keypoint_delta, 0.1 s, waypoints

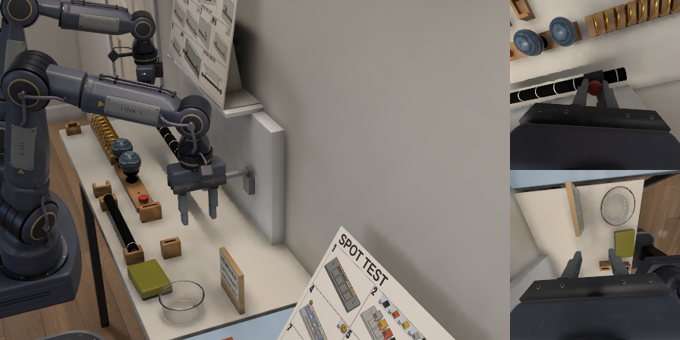R -129 774 1249, -1 100 0, -92 -1 -39, 50. L -311 774 1863, 1 100 1, -6 -1 100, 24. Base. Camera 954, -1 47 88, 100 2 0

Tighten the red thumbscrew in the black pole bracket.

R500500500501500499500501500 L499499500531501480474501520 B500500500
